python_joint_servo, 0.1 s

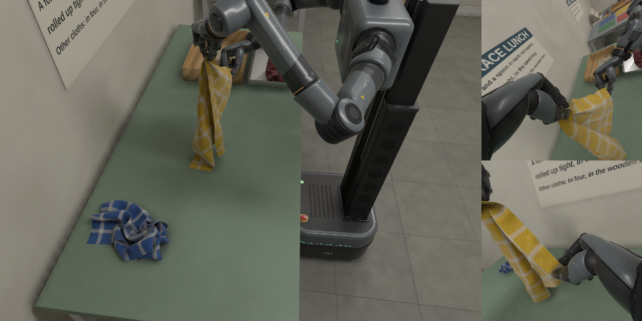R joints 55 49 -70 128 12 -54 126, 512 99 259, 12 76 -65, 99 -8 8, 0, tips 16 38 124, 24 49 125, 6 49 125, -14 43 56. L joints 42 77 -3 110 108 -78 -13, 547 251 429, 13 -16 -98, -56 80 -21, 0, tips 16 -37 125, 24 -52 125, 6 -51 126, -14 -43 56. Torso joints 669. Base. Camera 391 1151 963, 5 -68 -73, -100 -8 1
right.servo_j([0.953, 0.857, -1.215, 2.234, 0.209, -0.946, 2.205])
right.gripper.move(0.000)
right.move_thumb(0.016, 0.038, 0.124)
right.move_index(0.024, 0.049, 0.125)
right.move_middle(0.006, 0.049, 0.125)
right.move_ring(-0.014, 0.043, 0.056)
left.servo_j([0.727, 1.342, -0.061, 1.913, 1.892, -1.367, -0.230])
left.gripper.move(0.000)
left.move_thumb(0.016, -0.037, 0.125)
left.move_index(0.024, -0.052, 0.125)
left.move_middle(0.006, -0.051, 0.126)
left.move_ring(-0.014, -0.043, 0.056)
torso.move(0.669)
base.move(0.000, 0.000, 0.000)

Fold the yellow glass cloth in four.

right.servo_j([1.071, 0.926, -1.196, 2.267, 0.382, -0.998, 2.107])
right.move_thumb(0.019, 0.060, 0.116)
right.move_index(0.023, 0.038, 0.120)
right.move_middle(0.006, 0.038, 0.119)
right.move_ring(-0.013, 0.042, 0.057)
left.servo_j([0.767, 1.327, -0.092, 1.878, 1.885, -1.387, -0.241])
left.move_thumb(0.018, -0.057, 0.118)
left.move_index(0.023, -0.043, 0.121)
left.move_middle(0.006, -0.040, 0.120)
left.move_ring(-0.013, -0.042, 0.056)
